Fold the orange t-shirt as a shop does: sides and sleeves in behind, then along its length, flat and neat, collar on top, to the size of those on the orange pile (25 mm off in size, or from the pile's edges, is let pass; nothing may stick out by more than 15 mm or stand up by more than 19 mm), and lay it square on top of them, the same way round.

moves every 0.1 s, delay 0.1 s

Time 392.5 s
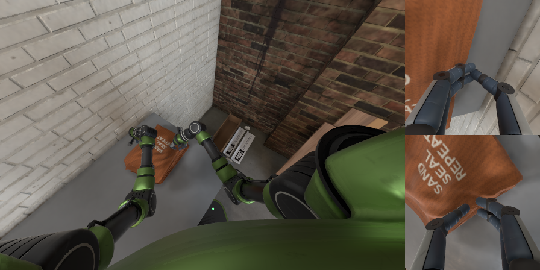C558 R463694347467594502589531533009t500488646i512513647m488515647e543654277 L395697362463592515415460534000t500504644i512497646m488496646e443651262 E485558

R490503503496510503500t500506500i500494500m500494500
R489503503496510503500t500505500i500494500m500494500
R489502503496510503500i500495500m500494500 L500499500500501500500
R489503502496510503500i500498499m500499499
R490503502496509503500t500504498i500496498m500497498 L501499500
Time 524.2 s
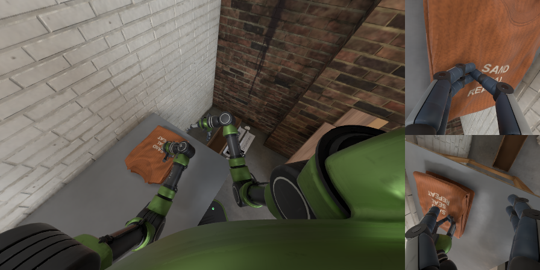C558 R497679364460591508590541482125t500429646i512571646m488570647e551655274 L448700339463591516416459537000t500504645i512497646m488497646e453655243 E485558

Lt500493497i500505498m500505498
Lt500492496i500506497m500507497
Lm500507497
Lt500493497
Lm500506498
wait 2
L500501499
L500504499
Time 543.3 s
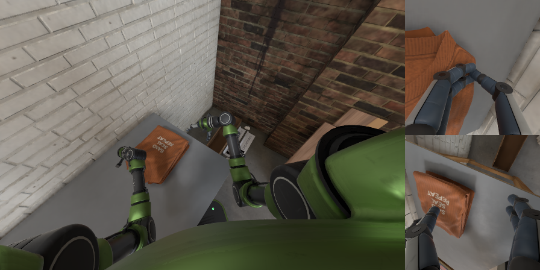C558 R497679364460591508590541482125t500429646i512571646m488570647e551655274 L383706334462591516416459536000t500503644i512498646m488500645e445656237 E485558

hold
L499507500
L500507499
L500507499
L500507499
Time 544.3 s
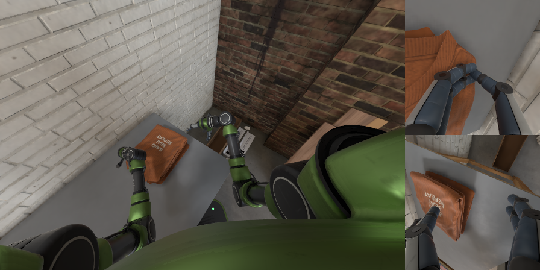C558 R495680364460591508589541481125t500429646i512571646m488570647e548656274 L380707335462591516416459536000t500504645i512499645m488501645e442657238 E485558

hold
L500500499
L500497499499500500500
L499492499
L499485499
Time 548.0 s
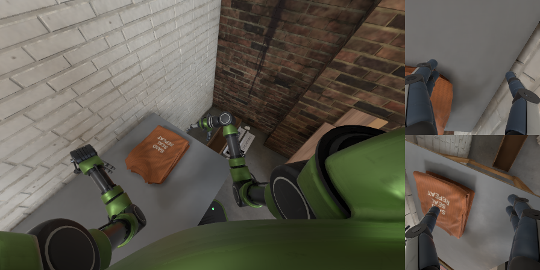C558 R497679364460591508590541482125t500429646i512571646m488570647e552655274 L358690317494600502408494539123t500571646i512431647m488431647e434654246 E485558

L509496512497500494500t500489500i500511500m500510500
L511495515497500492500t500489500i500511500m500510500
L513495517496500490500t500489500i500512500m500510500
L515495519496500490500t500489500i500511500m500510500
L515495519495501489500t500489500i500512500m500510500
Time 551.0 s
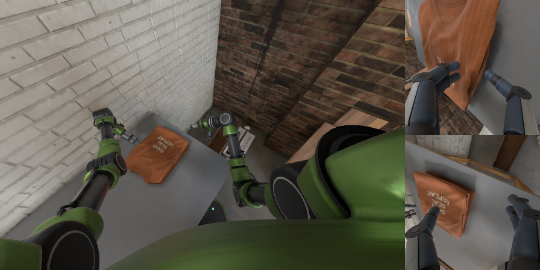C558 R497679363460591508590541482125t500429646i512571646m488570647e552655273 L391695357554580474428560534044t500531645i512470646m488470646e415626291 E485558

L505512499
hold
L502503499
hold
hold
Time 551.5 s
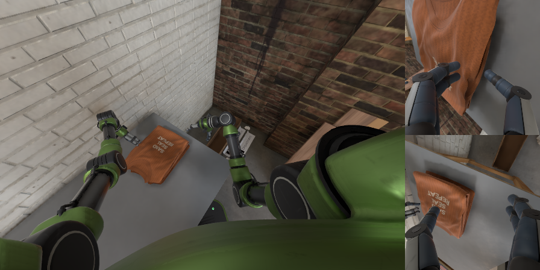C558 R497679363460591508590541482125t500429646i512571646m488570647e552655273 L392700358554580474428560534044t500531645i512470646m488470646e415625291 E485558

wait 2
L501500498
hold
L502502497
L503503497
L505504496
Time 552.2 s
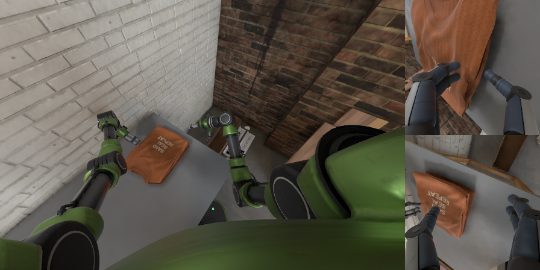C558 R497679363460591508590541482125t500429646i512571646m488570647e552655273 L393700357554580474428560534044t500531645i512470646m488470646e415625291 E485558

L506503496
L507503495
L507501495
L507500494
L507499495
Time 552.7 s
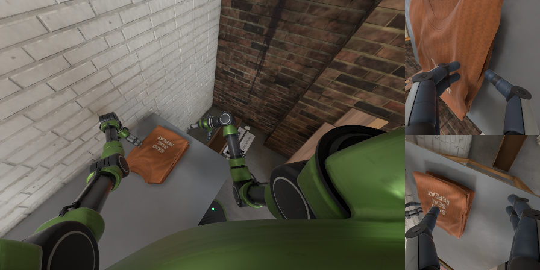C558 R497679363460591508590541482125t500429646i512571646m488570647e552655273 L395702356554580474428560534044t500531645i512470646m488470646e416628289 E485558

L508499494
L508499495
L508499495
L507498495
L507497495
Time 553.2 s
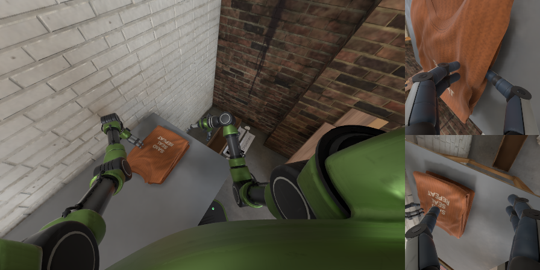C558 R497679363460591508590541482125t500429646i512571646m488570647e552655273 L397702355554580474428560534044t500531645i512470646m488470646e419631287 E485558

L507496495
L507497495
L507497494
L507497495
L508497495
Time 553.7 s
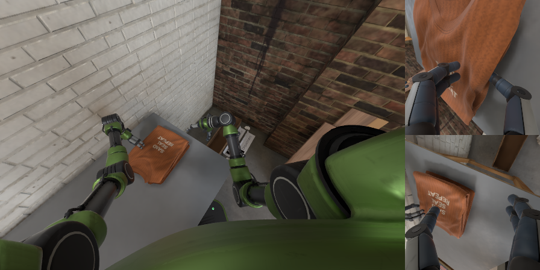C558 R497679363460591508590541482125t500429646i512571646m488570647e552655273 L400701353554580474428560534044t500531645i512470646m488470646e421634284 E485558

L508498495
L507499495
L506499496
L504499496
hold
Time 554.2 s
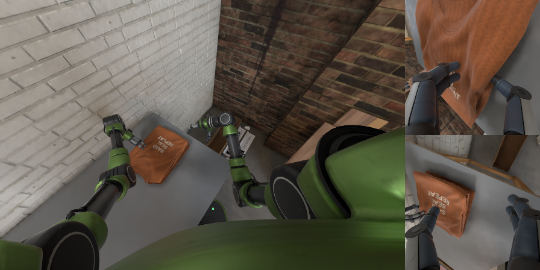C558 R497679363460591508590541482125t500429646i512571646m488570647e552655273 L402700352554580474428560534044t500531645i512470646m488470646e422636282 E485558

hold
L501499499t500500501
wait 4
L500498499
L500496500
L499495500t500500499
L497496501
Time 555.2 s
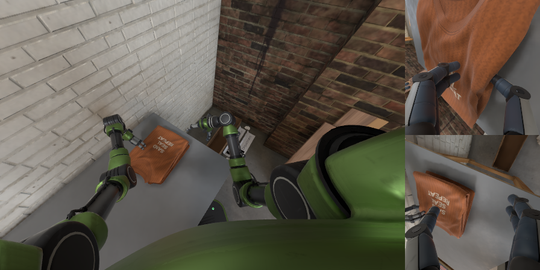C558 R497679363460591508590541482125t500429646i512571646m488570647e552655273 L402700351554580474428560534044t500531646i512470646m488470646e423636282 E485558

L495497503
L492498504
L490499506
L488499506
L488499506
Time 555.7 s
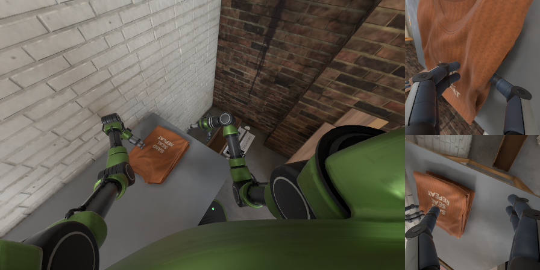C558 R497679363460591508590541482125t500429646i512571646m488570647e552655273 L400699353554580474428560534044t500531645i512470646m488470646e421634284 E485558

L488499506
L488499505
L489499504500499500500
L489499502
L490498500
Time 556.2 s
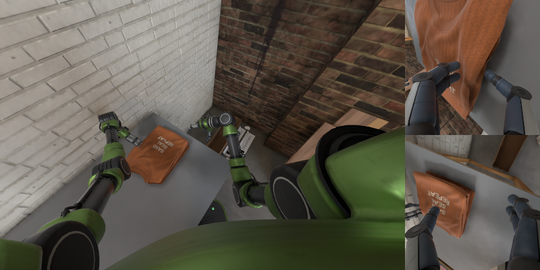C558 R497679363460591508590541482125t500429646i512571646m488570647e552655273 L395699355554580474428560534044t500531645i512470646m488470646e417629288 E485558

L491497497
L491497494
L490497491
L490497489
L490498489
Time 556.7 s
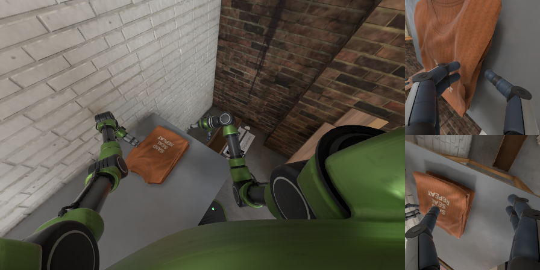C558 R497679363460591508590541482125t500429646i512571646m488570647e552655273 L391699355555580474428560534044t500531645i512470646m488470646e415628288 E485558

L491498489
L492498489
L493499488
L494499488
L494500488
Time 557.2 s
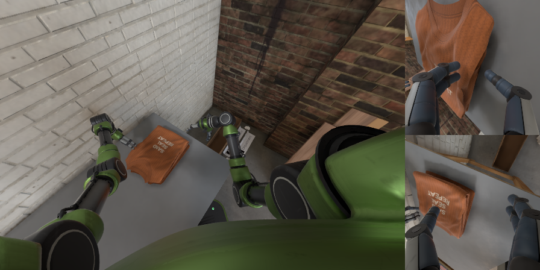C558 R497679363460591508590541482125t500429646i512571646m488570647e552655273 L387698351555580475428560534044t500531645i512470646m488470646e414630285 E485558

L495500488
L495500488
L495501488
L496501489
L497501490
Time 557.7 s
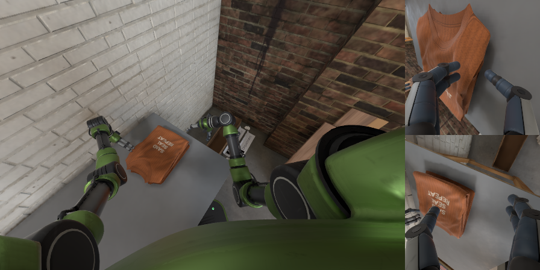C558 R497679363460591508590541482125t500429646i512571646m488570647e552655273 L385699346555580475428560534044t500531645i512470646m488470646e414632282 E485558

L499500492
hold
hold
hold
hold
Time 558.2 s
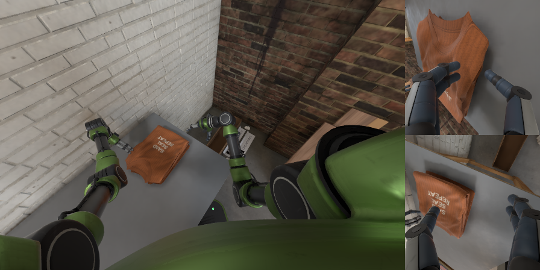C558 R497679363460591508590541482125t500429646i512571646m488570647e552655273 L384699344555580475428560534044t500531645i512470646m488470646e414634280 E485558

L501498499501500501500
L502496500502500502500
L503494502502500504500
L504491503503500506500
L505490505504500508500
L506490506504500510500
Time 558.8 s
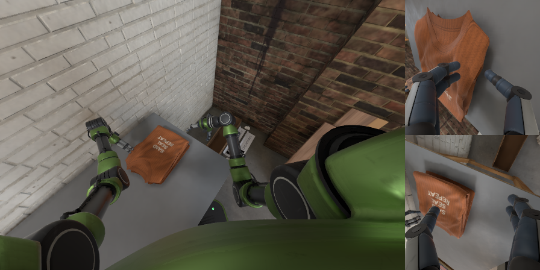C558 R497679363460591508590541482125t500429646i512571646m488570647e552655273 L385698345551583477425556535044t500531645i512470646m488470646e416636279 E485558

L507491506505500510500
L507491507505501511500
L507493507505501510500
L507494508505500511500
L508496508505500510500
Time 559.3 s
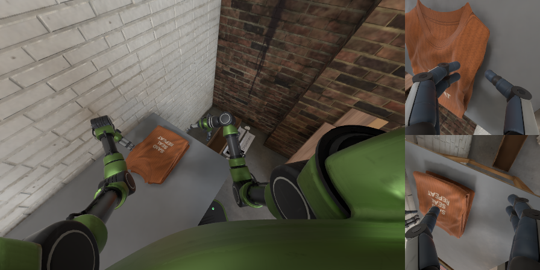C558 R497679363460591508590541482125t500429646i512571646m488570647e552655273 L387695348539590482418543539044t500531645i512470646m488470646e421640276 E485558

L508498510505500510500
L509500511505500510500
L510502512505500510500
L510503512505500510500
L510504511504500510500
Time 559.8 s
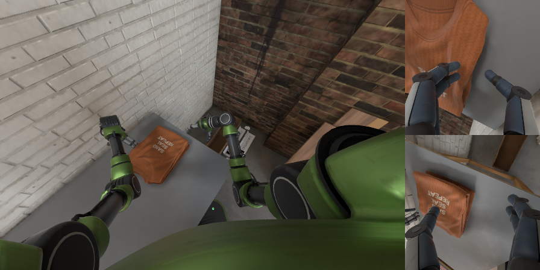C558 R497679364460591508590541482125t500429646i512571646m488570647e552655273 L389695352526596488413529541044t500531645i512470646m488470646e427643274 E485558

L508506508504500509500
L505507505503500507500
L503510502
L502512500
L501514499501500501500
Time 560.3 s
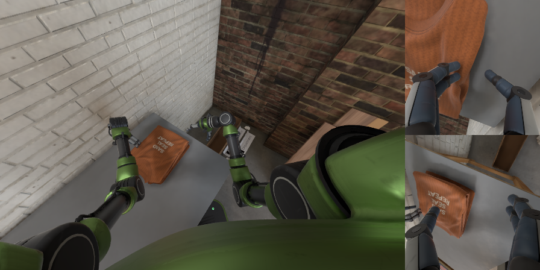C558 R497679363460591508590541482125t500429646i512571646m488570647e552655273 L391698355516598492411518542044t500531645i512470646m488470646e430644272 E485558

L500514499
L500513499
L500512499
L500509499
L500507499
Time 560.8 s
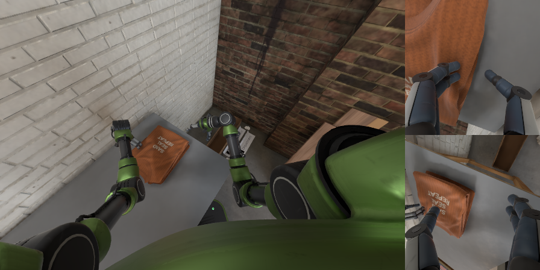C558 R497679364460591508590541482125t500429646i512571646m488570647e552655273 L391703355516598493411518542044t500531645i512470646m488470646e431645272 E485558

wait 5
L501500499
Li500501501
hold
Lm500499501
hold
hold
hold
L500495499
L500490499m500499500
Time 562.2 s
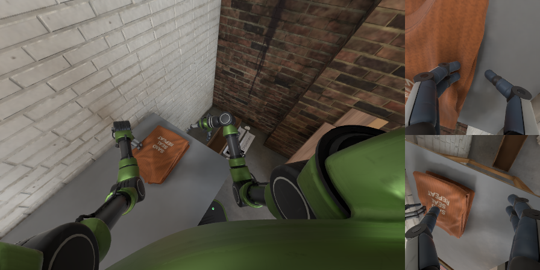C558 R497679364460591508590541482125t500429646i512571646m488570647e552655273 L391705355516598493411518542044t500531645i512470647m488470647e431645272 E485558

L500482498
L499476498i500500499m500500499
L499472497
L498471496t500504500i500496499m500497499
L496474494500500501500t500512500i500487500m500488500
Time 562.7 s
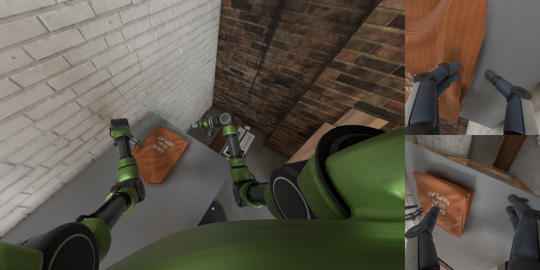C558 R497679363460591508590541482125t500429646i512571646m488570647e552655273 L391698355516598493411517542044t500531645i512471647m488470646e431645271 E485558

L494478492501500502500t500520500i500479500m500480500
L491482487501500503500t500526500i500474500m500474500
L487485483501500503500t500528500i500474500m500472500
L483487478502499504500t500522500i500477500m500481500
L480489474502499504500i500486500m500486500
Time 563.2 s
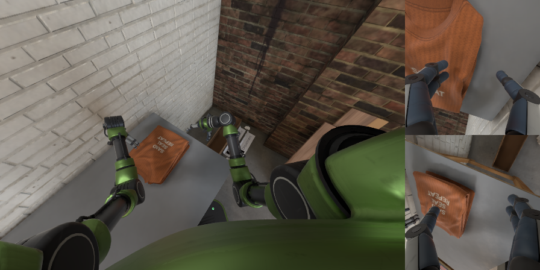C558 R497679363460591508590541482125t500429646i512571646m488570647e552655273 L388690352513599494411515542096t500558646i512444647m488444647e431646269 E485558

L477490471502499504500t500506500i500493500
L476492470502500504500t500502500i500498500m500496500
L475493470502499504500
L476495470501499505500
L477496471501499505500
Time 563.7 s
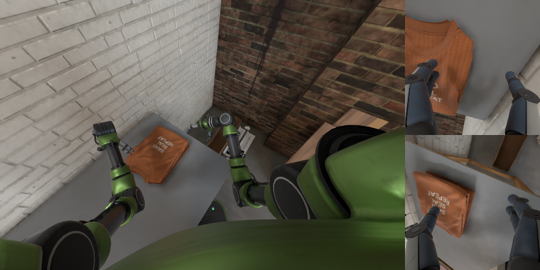C558 R497679364460591508590541482125t500429646i512571646m488570647e552655273 L379687341508600497410509542125t500572646i512430647m488430647e431649262 E485558

L478498472501500505500
L479499473502500504500
L479500474502499504500
L479500474502499504500
L480501474502499504500
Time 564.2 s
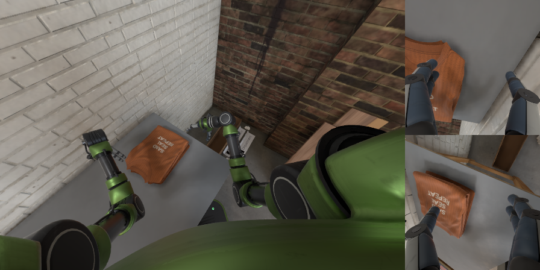C558 R497679364460591508590541482125t500429646i512571646m488570647e552655274 L370686331502600499409502541125t500572646i512430647m488430647e431652254 E485558

L480501474502499505500
L480503474502500505500
L481503475
L482503478501500504500
L486503482501499503500
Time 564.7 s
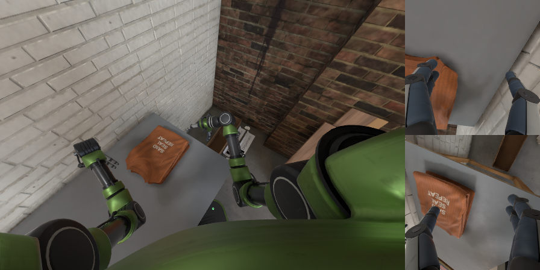C558 R497679364460591508590541482125t500429646i512571646m488570647e552655274 L362687321497600502409496540125t500572646i512430647m488430647e433653248 E485558

L489502486
L494501491
hold
L500500498500500501500
hold
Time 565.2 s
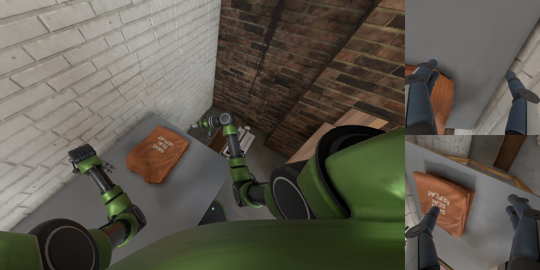C558 R497679364460591508590541482125t500429646i512571646m488570647e552655274 L358688316494600503408494540125t500572646i512430647m488430647e434654246 E485558

hold
hold
L503499502
L505499506
L509499512
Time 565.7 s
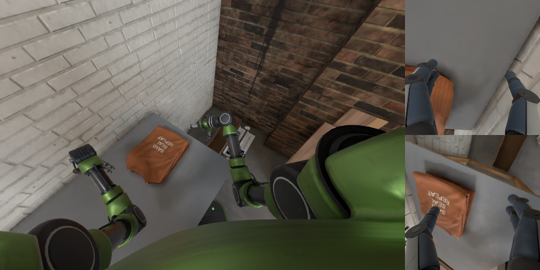C558 R497679364460591508590541482125t500429646i512571646m488570647e552655274 L358688317493600503408493540125t500572646i512430647m488430647e434654245 E485558

L513499518
L517499523500501500500
L520499527
L521499529
L521499530
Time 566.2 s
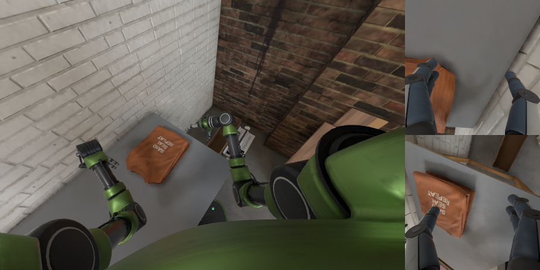C558 R497679364460591508590541482125t500429646i512571646m488570647e552655274 L363688324493600502409493540125t500572646i512430647m488430647e434653248 E485558

L522499530
L522499530
L522499530501501499500
L521499530
L521499530
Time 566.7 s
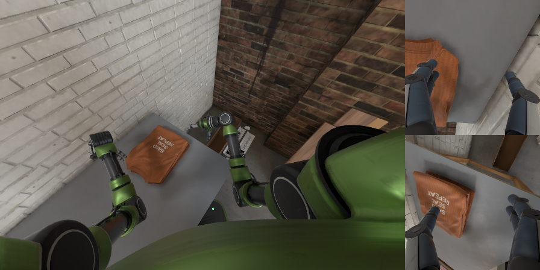C558 R497679364460591508590541482125t500429646i512571646m488570647e552655274 L371688336494600502409493540125t500572646i512430647m488430647e433652254 E485558

L521499530
L522499530
L522499531500501500500
L524500533
L524501535
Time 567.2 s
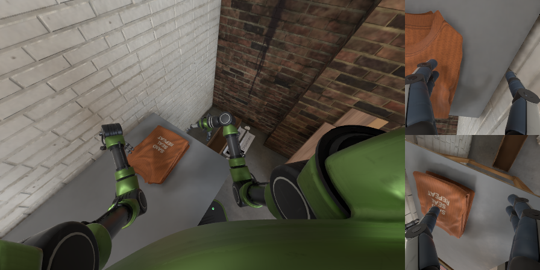C558 R497679364460591508590541482125t500429646i512571646m488570647e552655273 L379688348494600503409494541125t500572646i512430647m488430647e433650261 E485558

L525502536
L525503536
L525503535
L523505533500501499500
L521506530
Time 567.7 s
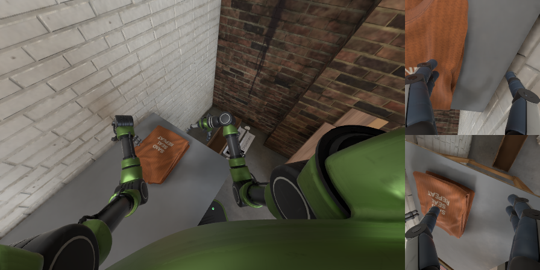C558 R497679364460591508590541482125t500429646i512571646m488570647e552655273 L388689362494600503409494542125t500572646i512430647m488430647e434646271 E485558

L518508526
L514512520
L511516514
L507521509
L503524505
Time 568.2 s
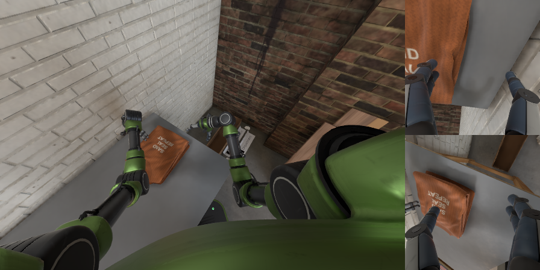C558 R497679363460591508590541482125t500429646i512571646m488570647e552655273 L395693372495600502410495543125t500572646i512430647m488430647e435641279 E485558

L501522502
L499517501
L498511501
L497506501
L497503501
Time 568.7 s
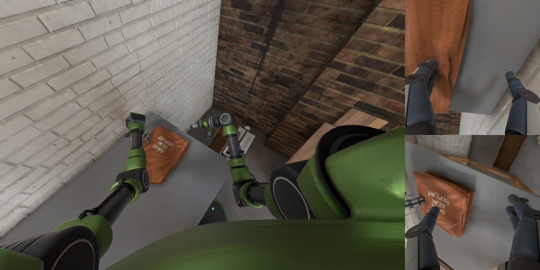C558 R497679363460591508590541482125t500429646i512571646m488570647e552655273 L395701374495600502410495543125t500572646i512430647m488430647e435640281 E485558

L497501501
L497500501
L496500501
L496500501
L496499501m500501500
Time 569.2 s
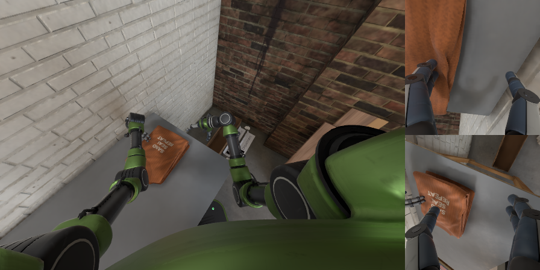C558 R497679363460591508590541482125t500429646i512571646m488570647e552655273 L394702374495600502410495543125t500572646i512429647m488429647e434639282 E485558

L497499501
L497499501
hold
Lm500502500
Li500501500
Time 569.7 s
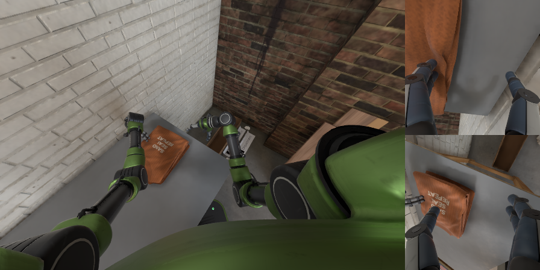C558 R497679363460591508590541482125t500429646i512571646m488570647e552655273 L393702375495600502410495543126t500572646i512429647m488429646e434639283 E485558

hold
hold
Lm500501501
Li500501500
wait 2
L499499500
L498499500
L498499501
L498499501
L498499501
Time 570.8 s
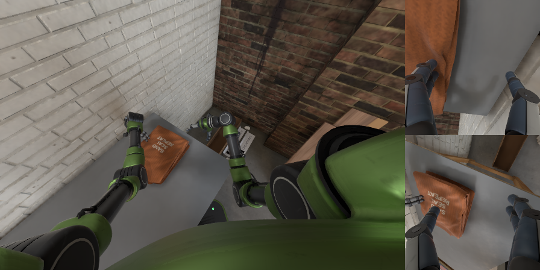C558 R497679363460591508590541482125t500429646i512571646m488570647e551655273 L392702376495600502410495543125t500572646i512430646m488429647e433638283 E485558

L498499500m500502501
hold
L499500499
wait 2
L500494499
L500488499
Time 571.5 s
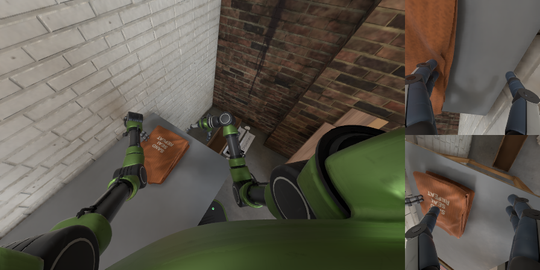C558 R497679363460591508590541482125t500429646i512571646m488570647e552655273 L392702376495600502410495543125t500572646i512430646m488429647e433638284 E485558

L500479498
L499472496m500501500
L498471494m500499499
L496473491i500499500
L493479486
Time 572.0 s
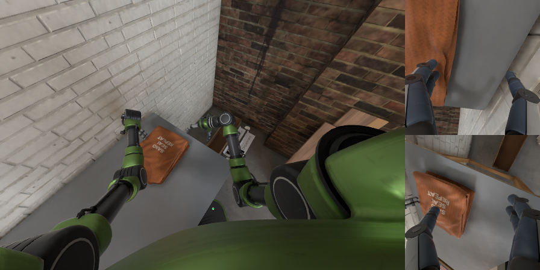C558 R497679363460591508590541482125t500429646i512571646m488570647e552655273 L391695375495600503410494543124t500572646i512430646m488431647e433639282 E485558

L489483480
L485487472500499501500
L482489466i500501500
L479491461
L477493458500499500500
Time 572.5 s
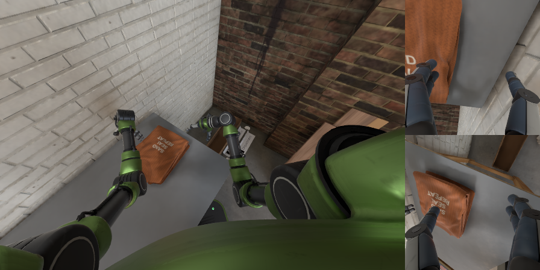C558 R497679363460591508590541482125t500429646i512571646m488570647e552655273 L387688367495600503409494542125t500572646i512429646m488430646e433642276 E485558

L476495456
L476496456
L478497458
L479498461500499501500
L480499462
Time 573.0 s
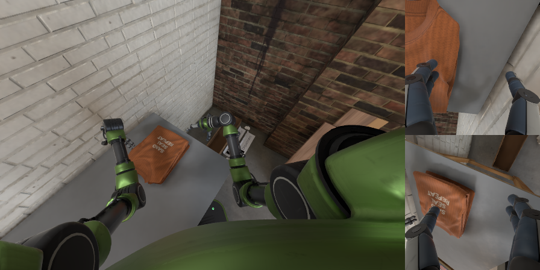C558 R497679364460591508590541482125t500429646i512571646m488570647e552655273 L378686351495600503409494541125t500572646i512430646m488430646e432648265 E485558

L480499463
L480500463
L480499463
L480500463
L480499463500499500500
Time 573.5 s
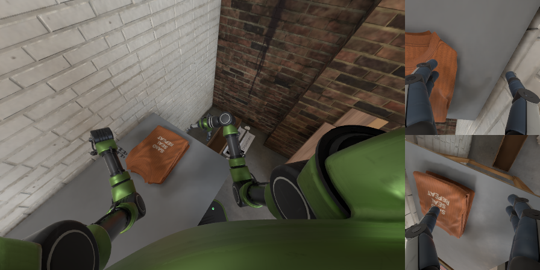C558 R497679364460591508590541482125t500429646i512571646m488570647e552655274 L370686337494600503409493541125t500572646i512430646m488430646e432651256 E485558

L481500463
L481500464
L482500466
L483500469500499501500
L487500475
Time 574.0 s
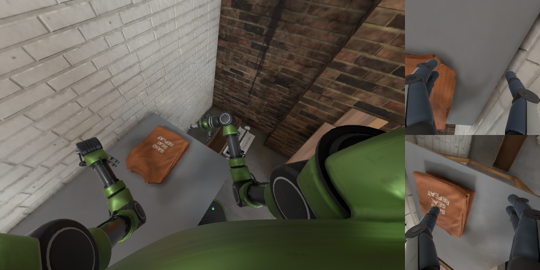C558 R497679364460591508590541482125t500429646i512571646m488570647e552655274 L362686323494600503409493540125t500572646i512430646m488430646e433653249 E485558

L490500481
L494499488
hold
hold
hold
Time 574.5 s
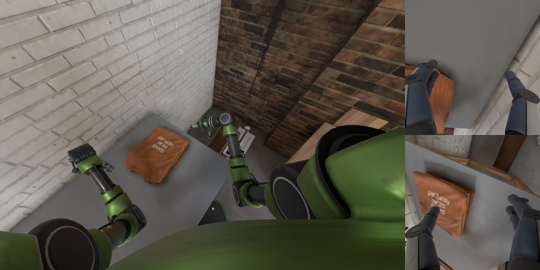C558 R497679364460591508590541482125t500429646i512571646m488570647e552655274 L358687316493600503408493539125t500572646i512430646m488430646e434654246 E485558

L501500499
hold
L501499499
R501496499e500496501 L501496499e500496501
R501490499e500490501 L501489499e500490501
R501481499e500482501 L501481499e500482501
R501473499e500476502 L501473499e499476501
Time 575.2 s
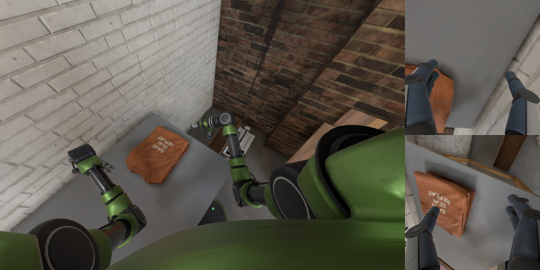C558 R497678364460591508590541482125t500429646i512571646m488570647e552655274 L358686316493600503408493539125t500572646i512430646m488430646e434654245 E485558

R501466499e499472503 L501466499e498472502
R500466499e499471503 L500466499e498471502
R500468499e500471502 L500468499e499471502
R500471499e500471502 L500470499e499471501
R501471500e500471501 L501471499e500471501
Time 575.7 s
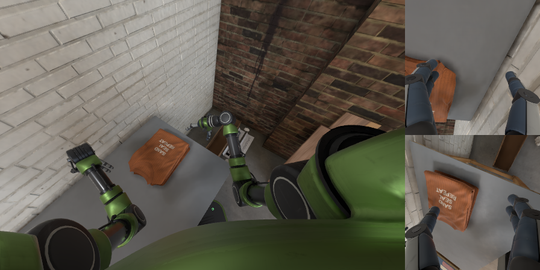C558 R493676364460591508590541482125t500429646i512571646m488570647e548656274 L354684316493600503408493539125t500572646i512430646m488430646e430654246 E485558

R501470500e500471502 L501469499e499471501
R501470499e500471501 L501470499e499471501
R501471499e500471501 L501471499e500471501
R501471499e500471501 L501471500e499471501
R501472499e500471501 L501471499e500471501
